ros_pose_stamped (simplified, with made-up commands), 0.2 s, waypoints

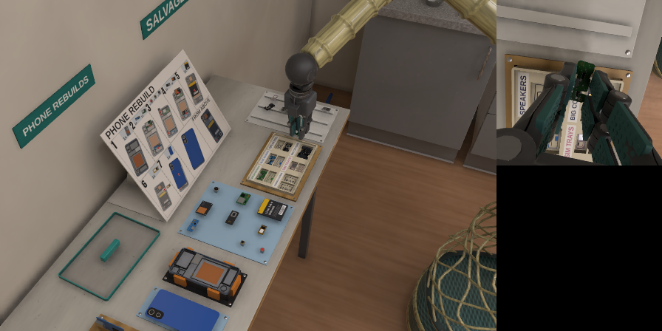R 796 -44 917, -4 -9 -99, -93 36 1, 18. Base. Camera 719 1119 1904, 14 -70 -70, -98 -20 0
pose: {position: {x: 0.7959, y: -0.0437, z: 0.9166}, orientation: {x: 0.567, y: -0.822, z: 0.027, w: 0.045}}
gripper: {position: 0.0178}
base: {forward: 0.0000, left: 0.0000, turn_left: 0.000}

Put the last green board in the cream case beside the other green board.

pose: {position: {x: 0.8130, y: 0.0034, z: 0.9184}, orientation: {x: 0.585, y: -0.810, z: 0.021, w: 0.027}}
gripper: {position: 0.0138}
base: {forward: -0.0001, left: 0.0000, turn_left: 0.000}
